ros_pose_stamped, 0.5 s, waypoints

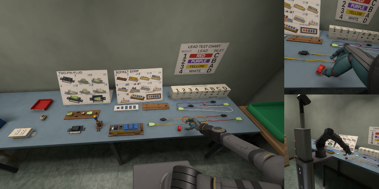R 388 -177 76, 23 54 -81, 92 -39 0, 27, tips 13 12 105, 13 67 105, 5 36 62. Base. Camera 22 152 724, 73 -5 -68, -7 -100 0
pose: {position: {x: 0.3879, y: -0.1775, z: 0.0758}, orientation: {x: -0.794, y: -0.526, z: -0.257, w: 0.168}}
gripper: {position: 0.0268}
thumb: {thumb_x: 0.0130, thumb_y: 0.0120, thumb_z: 0.1048}
index: {index_x: 0.0128, index_y: 0.0666, index_z: 0.1054}
middle: {middle_x: 0.0055, middle_y: 0.0361, middle_z: 0.0624}
base: {forward: 0.0000, left: 0.0000, turn_left: 0.000}

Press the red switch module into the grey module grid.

pose: {position: {x: 0.4009, y: -0.1527, z: 0.0252}, orientation: {x: -0.793, y: -0.527, z: -0.256, w: 0.168}}
gripper: {position: 0.0267}
thumb: {thumb_x: 0.0132, thumb_y: 0.0117, thumb_z: 0.1048}
index: {index_x: 0.0129, index_y: 0.0668, index_z: 0.1054}
middle: {middle_x: 0.0055, middle_y: 0.0361, middle_z: 0.0625}
base: {forward: -0.0001, left: -0.0003, turn_left: 0.000}
